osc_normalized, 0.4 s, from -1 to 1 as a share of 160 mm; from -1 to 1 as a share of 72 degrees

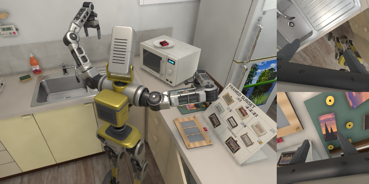R 458 -371 122, 0 0 -100, 81 58 0, 70. L 340 443 499, 0 0 -100, 0 -100 0, 110. Base. Camera -693 -537 1007, 69 40 -60, 49 -87 -1

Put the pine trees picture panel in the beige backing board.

[-0.005, -0.003, 0.002, 0.000, 0.000, 0.000, -0.27, 0.005, -0.003, 0.001, 0.000, 0.000, 0.000, -1.00, 0.079, 0.001, 0.011]
